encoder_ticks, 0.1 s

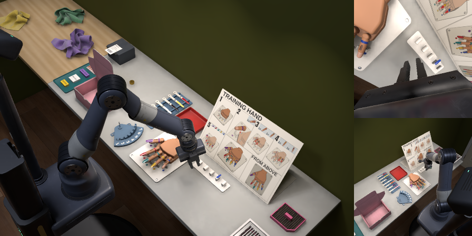R joints 33 35 92 0 42 81, 460 -258 74, 16 -10 -98, 90 -40 19, 19. Torso joints 503. Base. Camera -287 -1006 1444, 46 52 -72, 75 -66 -1
2422,2450,3098,2049,2520,2972,19,503,0,0,2048

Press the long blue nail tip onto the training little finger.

2413,2474,3060,1987,2522,3202,19,503,0,0,2048
